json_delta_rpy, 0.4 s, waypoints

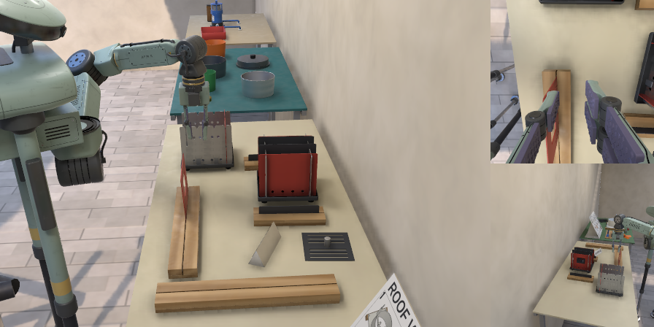R 580 36 205, 1 0 -100, 89 -46 1, 30. Base. Camera -16 -1260 805, 45 77 -45, 86 -51 -2

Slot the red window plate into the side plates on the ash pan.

{"arm": {"position": {"x": -82.6, "y": -75.7, "z": -23.7}, "rotation": {"roll": -0.5, "pitch": 0.4, "yaw": 0.0}}}
